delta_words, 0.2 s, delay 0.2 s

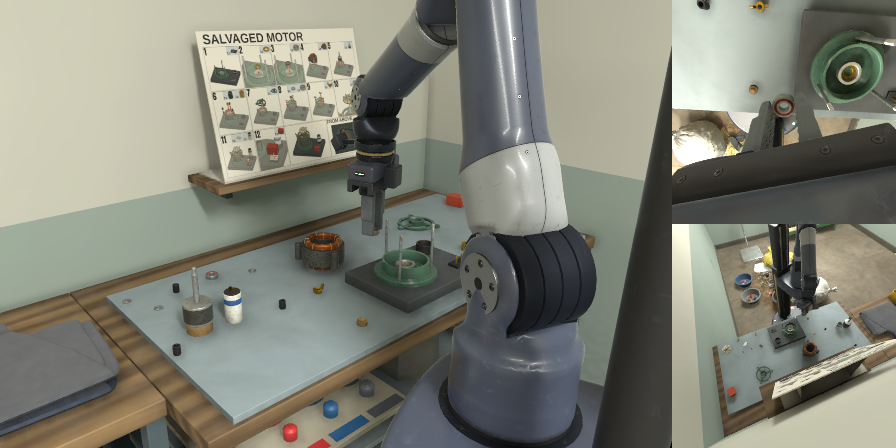R 63 346 916, -1 100 0, 48 1 88, 25. Base. Camera 514, 0 35 94, 100 0 0

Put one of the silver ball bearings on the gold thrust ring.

R right 62 down 3 away 69 tipaway 0 close 24 B500500500
